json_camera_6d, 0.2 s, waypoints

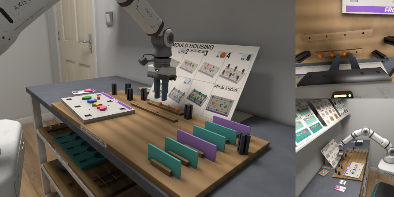R 51 -8 874, -2 96 28, -66 -23 72, 30. Camera 305, 2 -96 -29
{"arm": {"position": [0.051, -0.008, 0.874], "rotation": [-0.754, 0.174, -0.633, -0.656, -0.225, 0.720], "gripper": 0.030}}

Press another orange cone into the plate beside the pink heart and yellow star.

{"arm": {"position": [0.051, -0.007, 0.874], "rotation": [-0.755, 0.175, -0.632, -0.656, -0.225, 0.721], "gripper": 0.030}}
